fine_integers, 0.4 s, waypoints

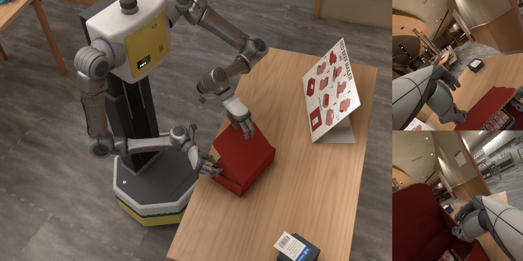R 570 -107 105, 84 42 -35, 49 -86 14, 2, tips 18 45 133, 25 65 135, 6 61 134, -11 46 60. L 591 6 256, 26 0 -97, -95 19 -25, 59, tips 12 -14 134, 25 -89 135, 7 -89 135, -11 -43 71. Base. Camera 1188 -867 1592, -43 45 -78, 76 64 -5
57029,-10655,10522,-23307,-7459,-16752,164,1779,4550,13318,2541,6536,13473,616,6133,13407,-1066,4602,6045,59066,557,25596,-18689,22541,-2413,5894,1250,-1359,13418,2524,-8893,13530,715,-8852,13523,-1086,-4319,7100,0,0,0

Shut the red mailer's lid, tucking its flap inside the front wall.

56993,-10503,10392,-23287,-7539,-16636,0,1280,6156,12616,2442,5642,13174,614,5039,12910,-1064,4577,6071,58918,808,25434,-18733,22567,-2514,5906,1230,-1362,13417,2525,-8879,13529,713,-8861,13523,-1088,-4315,7104,0,5,-2
